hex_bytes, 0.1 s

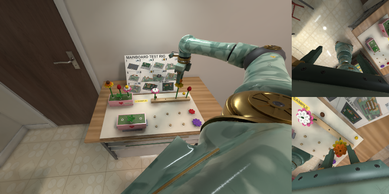R 217 401 537, 6 100 -3, 56 -1 83, 41. L -405 161 98, 0 100 0, 76 0 65, 110. Base. Camera 606, 0 73 69, 100 0 0

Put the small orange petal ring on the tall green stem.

7D87F2810800800800AF1800800800800800800000800800800
